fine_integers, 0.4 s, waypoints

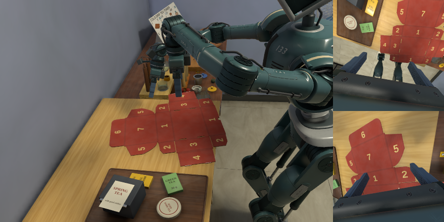R 630 -223 116, 27 32 -91, 11 -95 -30, 110. L 470 102 341, 0 0 -100, 0 -100 0, 110. Base. Camera 404 1023 878, 11 -81 -57, -99 -6 -10
62984,-22278,11630,-27855,-978,-4176,11000,46988,10188,34102,31416,9,-8,11000,0,0,0

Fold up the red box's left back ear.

59647,-28299,14017,-30273,-2085,-1521,11000,46979,10165,34151,31413,5,-1,11000,-21,4,0
